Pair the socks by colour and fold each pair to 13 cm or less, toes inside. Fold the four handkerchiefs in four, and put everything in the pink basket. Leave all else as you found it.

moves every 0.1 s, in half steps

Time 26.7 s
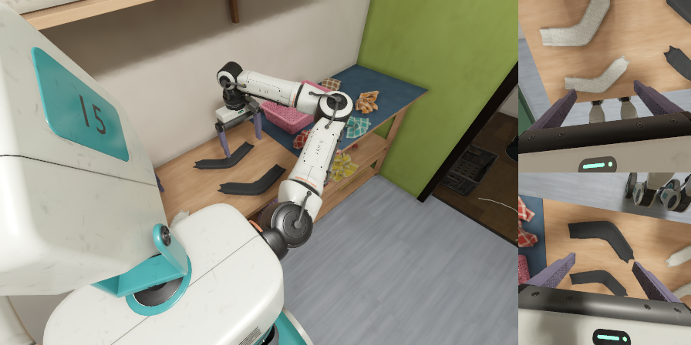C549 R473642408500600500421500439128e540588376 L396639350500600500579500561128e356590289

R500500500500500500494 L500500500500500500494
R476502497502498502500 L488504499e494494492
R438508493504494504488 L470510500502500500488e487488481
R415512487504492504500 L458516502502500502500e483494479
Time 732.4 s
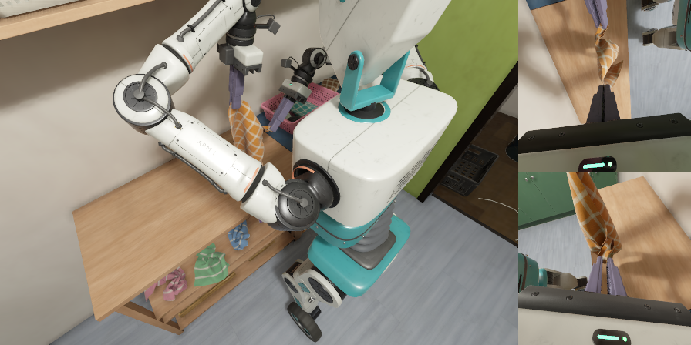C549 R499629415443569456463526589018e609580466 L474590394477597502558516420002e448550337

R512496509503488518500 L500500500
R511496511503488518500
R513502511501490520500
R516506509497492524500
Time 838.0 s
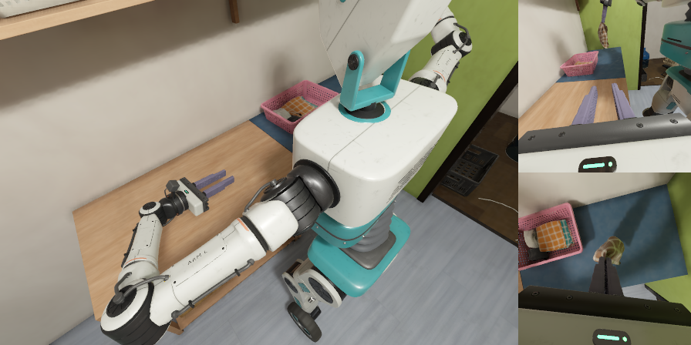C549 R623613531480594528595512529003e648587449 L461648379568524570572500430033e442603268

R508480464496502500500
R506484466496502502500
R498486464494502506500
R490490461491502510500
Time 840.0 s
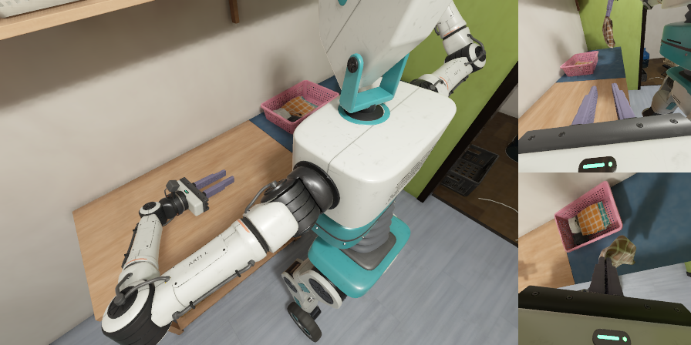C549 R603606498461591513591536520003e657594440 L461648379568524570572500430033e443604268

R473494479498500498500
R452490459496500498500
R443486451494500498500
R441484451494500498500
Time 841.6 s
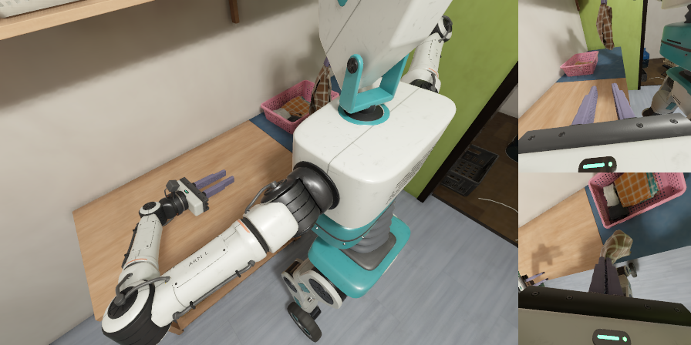C549 R550595456469595500594530516003e633577457 L461648379568524570572500430033e443604268

R437494448498500498500
R437496448498500498500
R441496451498500498500
R442496453498500498500e446466505
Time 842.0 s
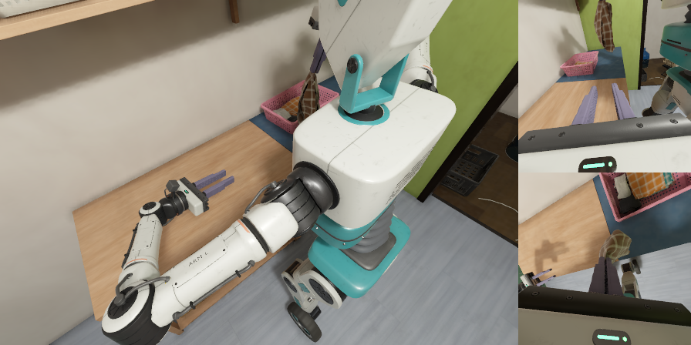C549 R537594445472596499595528515003e619570461 L461648379568524570572500430033e443604268

R446496455498500498500
R450496459498500498500
R458498466
R464500470498498498500
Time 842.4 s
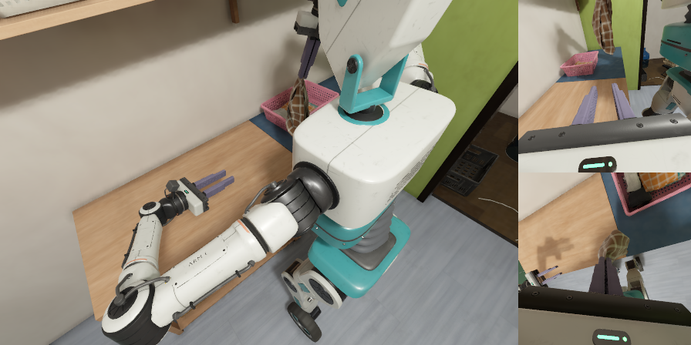C549 R527594436474596498595526515003e608564461 L461648379568524570572500430033e443604268

R467500474
R471500478498500500500
R477500481498500500500
R479500483500500498500
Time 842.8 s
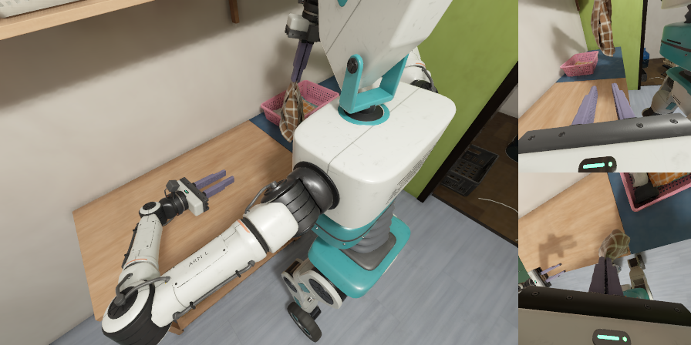C549 R521594431475597497596525515003e600561461 L461648379568524570572500430033e443604268

R481500487500500498500
R487500489
R494500496
hold
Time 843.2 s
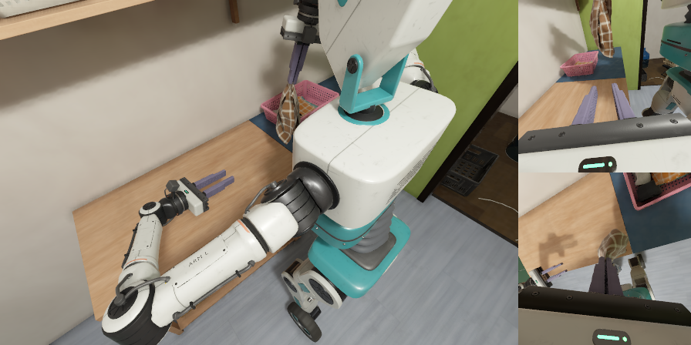C549 R518594430476597497596524515003e596560460 L461648379568524570572500430033e443604268

R500500500
hold
hold
hold
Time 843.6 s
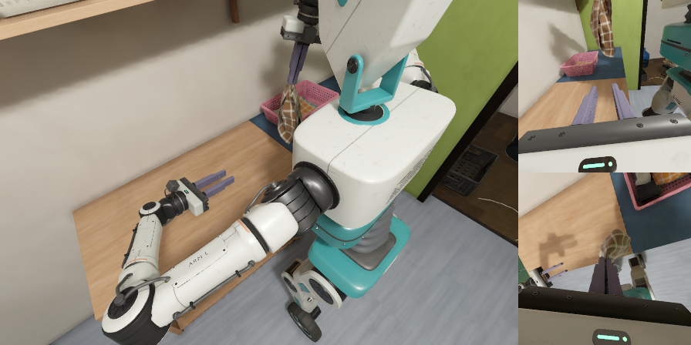C549 R518594430476597497596524515003e597560460 L461648379568524570572500430033e443604268

R500500500500500498500
hold
hold
hold
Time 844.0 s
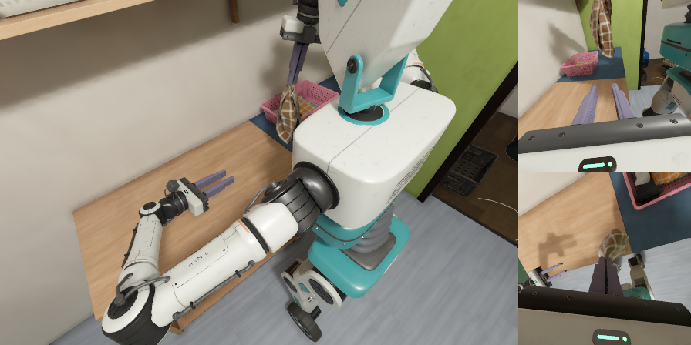C549 R518594430477597497596524515003e596560460 L461648379568524570572500430033e443604268

hold
hold
hold
hold
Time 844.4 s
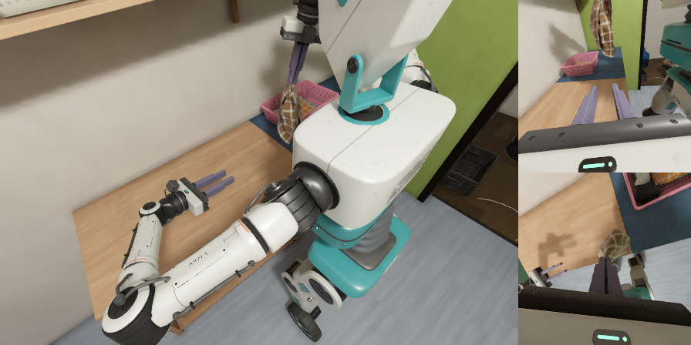C549 R518594430477597497596524515003e596560460 L461648379568524570572500430033e443604268

R500500500500510500500 L508500506500496500500
R500500500500520500500 L515498513500494500500
R500500500500522500500 L519498515500494500500
R500500500500522500500 L521498517500492500500
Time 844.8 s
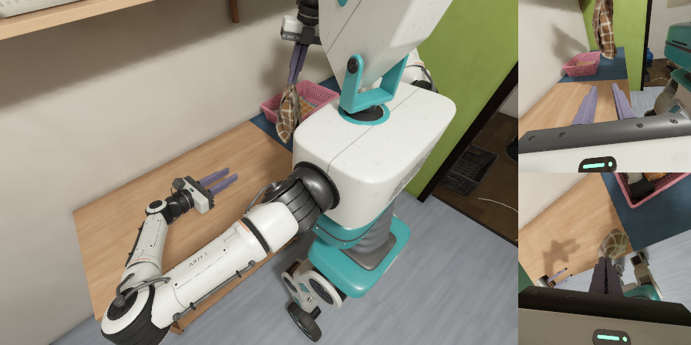C549 R518594430476597500597524502003e596558459 L464647382565524572574500433033e443603267

R500500500500522500500 L525498519500492500500
R500500500500522500500 L527498521500492500500
R500500500500522500500 L529498524500492500500
R500500500500524500500 L531498526500494500500
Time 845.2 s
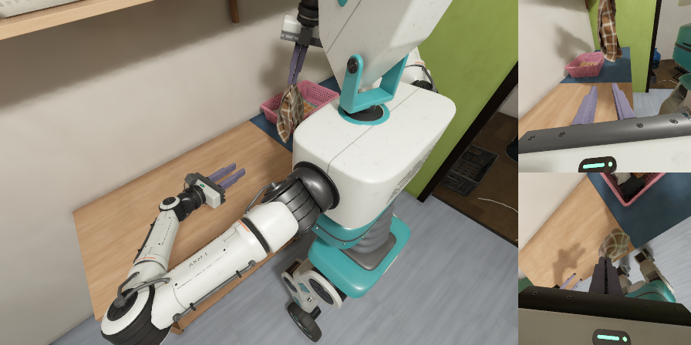C549 R518594430477597504596524485003e596556458 L471647387560524576578500438033e443603267

R500498500500524500500 L533496526502494500500
R500498500500522500500 L533496526502492498500
R500500500500522500500 L535496528500492498500
R500500500500522500500 L535498528500492500500
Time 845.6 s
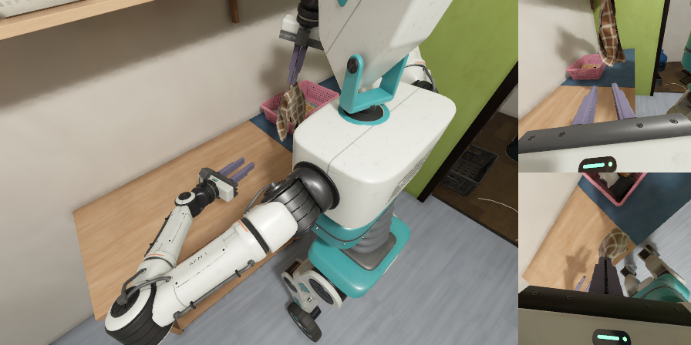C549 R518594430478597508592524468003e596554457 L478646393556523579582500442033e443605268

R500500500500522500500e502484492 L535498528500492500500e500522508
R500500500500522500500 L535498528500494500500e499528510
R500500500500522500500 L533498528500494500500e499528514
R500500500500522500500 L533496526500492500500e497526516
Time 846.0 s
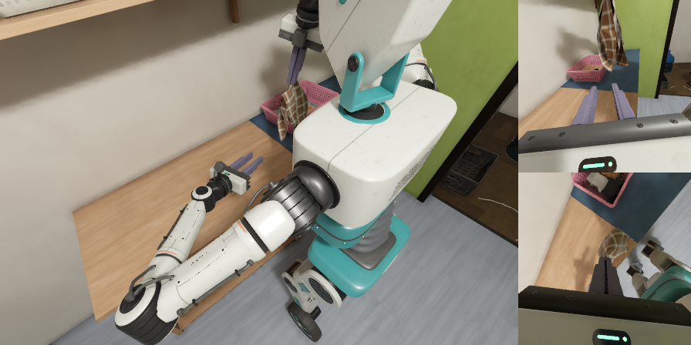C549 R518594430480597512585524453003e595551455 L486646399552523582585500447033e442611271

R500500500500522500500 L533496526500492500500
R500500500500522500500 L531496526500492500500
R500500500500524500500e503476486 L529496524500494500500
R500500500500524500500e507470480 L529498522500494500500
